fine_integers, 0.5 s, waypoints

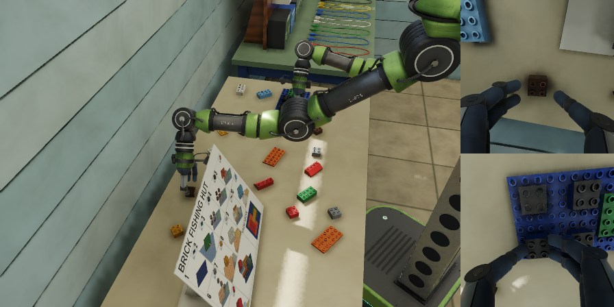R 592 47 774, 2 -3 -100, 50 -86 4, 26, tips 0 -21 144, 12 22 146, -12 22 146. L 540 667 786, 0 0 -100, -65 76 0, 46, tips 0 32 145, 12 -31 146, -12 -31 147. Base. Camera -234 1116 1724, 57 -47 -67, -66 -75 -4
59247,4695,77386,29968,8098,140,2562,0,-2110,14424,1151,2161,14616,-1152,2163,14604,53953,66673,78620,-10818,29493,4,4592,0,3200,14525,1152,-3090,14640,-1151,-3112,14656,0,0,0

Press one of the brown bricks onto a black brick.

59326,4510,77232,29969,8101,150,1060,0,-111,13626,1151,381,14019,-1152,378,14004,53941,66668,78618,-10819,29493,2,4591,0,3139,14535,1152,-3100,14633,-1151,-3121,14650,-4,-1,0
